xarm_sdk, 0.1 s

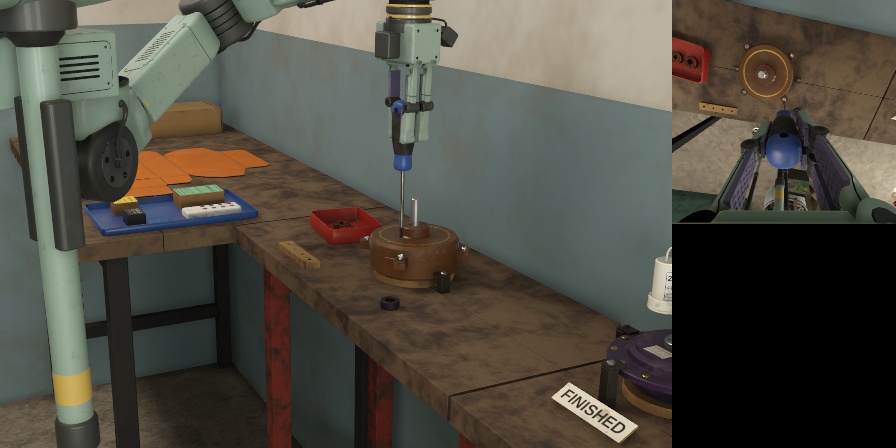R 590 -259 1050, -2 0 -100, -20 -98 0, 31. Base. Camera -400 -1068 1282, 69 66 -28, 69 -72 0
arm.set_servo_cartesian([590.5, -259.4, 1049.6, 180.0, 1.0, -11.4])
arm.set_gripper_position(217)
base.move(0.0, 0.0, 0.0)

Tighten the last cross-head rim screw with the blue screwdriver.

arm.set_servo_cartesian([590.5, -258.0, 1049.7, 180.0, 1.0, 16.6])
arm.set_gripper_position(153)
